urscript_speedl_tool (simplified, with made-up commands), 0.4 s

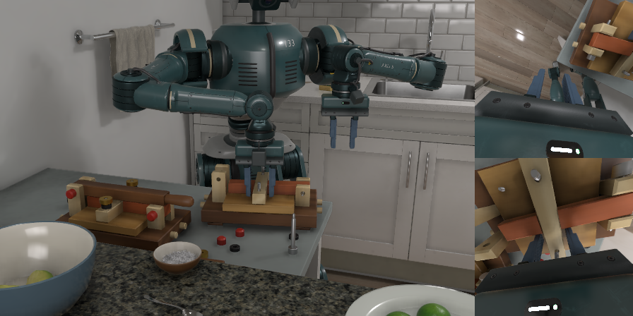R 51 467 1170, 1 100 0, 99 -1 -10, 43. L 259 375 1257, 0 100 0, -99 0 10, 35. Base. Camera 543, 0 31 95, 100 1 0

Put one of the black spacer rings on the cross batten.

right: speedl(in_tool([-0.023, -0.005, -0.125, 0.00, 0.00, -0.01]), a=5)
right: rq_move(154)
left: speedl(in_tool([0.000, 0.000, 0.000, 0.00, 0.00, 0.00]), a=5)
left: rq_move(174)
set_base([0.000, 0.000, 0.000])
